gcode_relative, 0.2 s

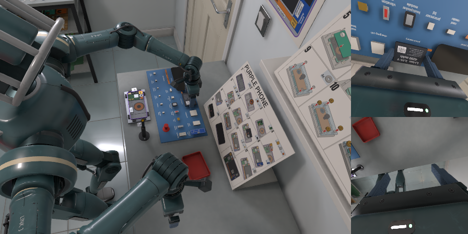R 359 -320 281, 0 0 -100, 0 -100 0, 110. L 576 213 27, 0 1 -100, 1 100 1, 77. Base. Camera 302 -531 1004, 16 55 -82, 97 -22 4

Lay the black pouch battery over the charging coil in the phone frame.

T2 G91 G1 X-4.2 Y0.3 Z11.8 A0.0 B0.0 C0.0 S75.1
